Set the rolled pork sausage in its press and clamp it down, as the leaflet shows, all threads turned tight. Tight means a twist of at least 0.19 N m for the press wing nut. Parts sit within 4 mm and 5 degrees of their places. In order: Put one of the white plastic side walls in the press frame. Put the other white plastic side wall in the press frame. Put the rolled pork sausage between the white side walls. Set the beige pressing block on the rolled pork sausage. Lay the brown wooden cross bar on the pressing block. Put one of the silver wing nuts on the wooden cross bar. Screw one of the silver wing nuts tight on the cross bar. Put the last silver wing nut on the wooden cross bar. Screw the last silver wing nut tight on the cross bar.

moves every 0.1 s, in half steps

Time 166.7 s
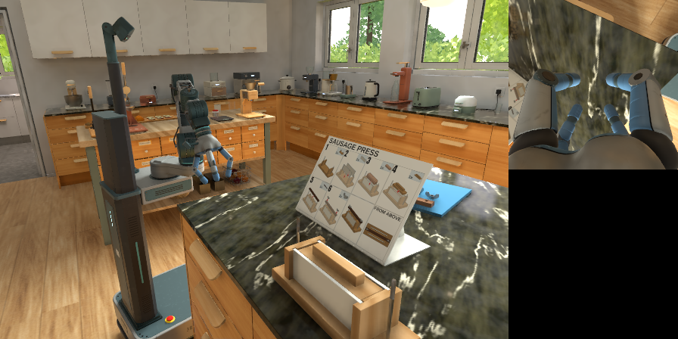C518 R461605549525591468491535593068t500457658i543500657m500544657r457500657e418527634

B538497455
B534498460
R500500500 B530498465
B526498471
B521499477
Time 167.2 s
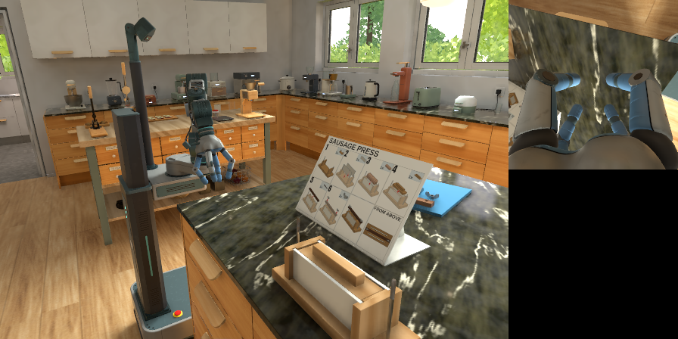C518 R462605546520591464506535593068t500457658i543500657m500544657r457500657e434527637

R500500500 B516499485
R500500500500498500500 B511499489
B507499492
hold
B504499499
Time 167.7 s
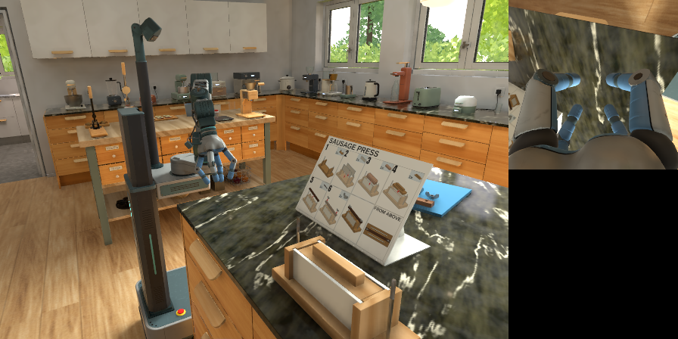C518 R464605546519591464507535593068t500457658i543500657m500544657r457500657e438527638

B511499499
B519499500
B526499505
B533500509
B540500512
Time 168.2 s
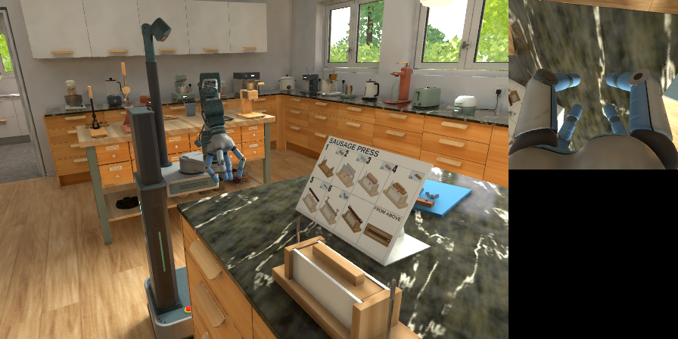C518 R474605551519591464509535593068t500457658i543500657m500544657r457500657e449527642

B546501513
B552501513
B557501512
B561502510
B564502510
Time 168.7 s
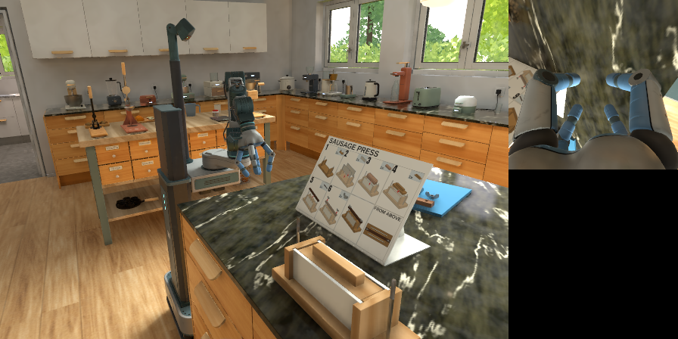C518 R503605567520591464507535593068t500457658i543500657m500544657r457500657e475527657

B567502508
B570502506
B572502506
B572502505
B571502504
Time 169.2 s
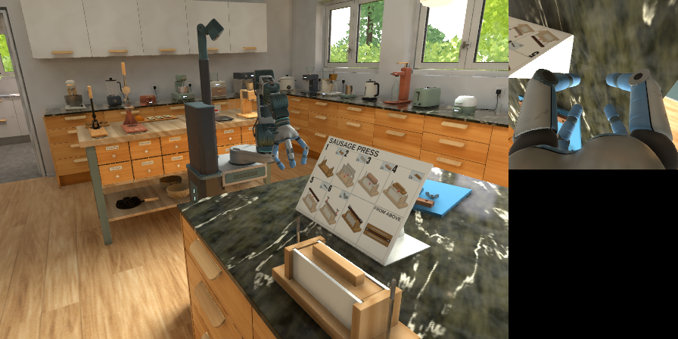C518 R539605587520591465505535593068t500457658i543500657m500544657r457500657e508527676

B570502502
B568502501
B566502500
B562501499
B558501499
